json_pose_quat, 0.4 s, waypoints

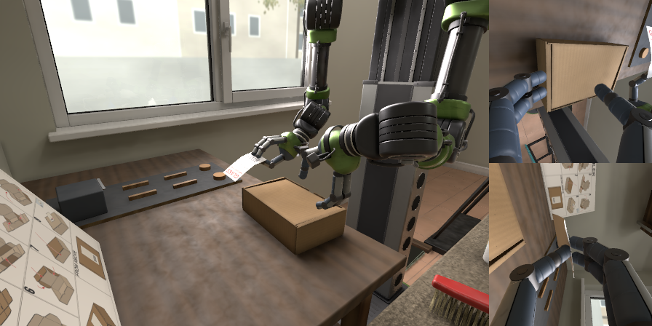R 472 -94 168, 99 -8 -11, 11 -1 99, 0, tips 0 -7 144, 12 6 146, -12 7 146. L 499 140 161, -5 -50 -86, -8 -86 50, 63, tips 0 41 145, 12 -39 147, -12 -39 146. Base. Camera 926 488 410, -54 -77 -34, -82 57 -2
{"right": {"position": [0.472, -0.094, 0.168], "rotation": [0.492, 0.547, 0.505, 0.451], "gripper": 0.000, "thumb": [0.000, -0.007, 0.144], "index": [0.012, 0.006, 0.146], "middle": [-0.012, 0.007, 0.146]}, "left": {"position": [0.499, 0.140, 0.161], "rotation": [0.260, 0.965, -0.043, -0.012], "gripper": 0.063, "thumb": [0.000, 0.041, 0.145], "index": [0.012, -0.039, 0.147], "middle": [-0.012, -0.039, 0.146]}, "base": [0.000, 0.000, 0.000]}

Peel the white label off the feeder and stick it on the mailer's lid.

{"right": {"position": [0.424, -0.004, 0.153], "rotation": [0.495, 0.549, 0.499, 0.451], "thumb": [0.000, -0.001, 0.142], "index": [0.012, 0.000, 0.144], "middle": [-0.012, 0.003, 0.144]}, "left": {"rotation": [0.259, 0.965, -0.044, -0.011], "gripper": 0.062, "thumb": [0.000, 0.040, 0.146], "index": [0.012, -0.039, 0.146], "middle": [-0.012, -0.039, 0.147]}}
